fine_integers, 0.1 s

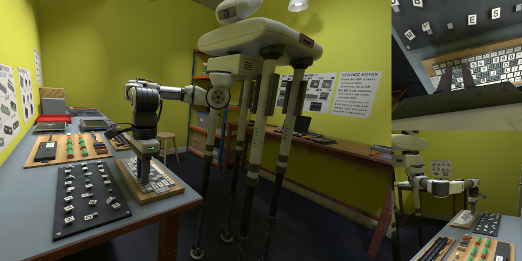R 628 131 32, 0 -2 -100, -1 -100 2, 24. Base. Camera 803 602 284, -59 -78 -21, -81 59 8
62834,13129,3228,31171,-86,7,2361,0,0,0

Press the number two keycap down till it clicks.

62628,12546,2196,30978,-90,-50,2361,-17,-14,-2
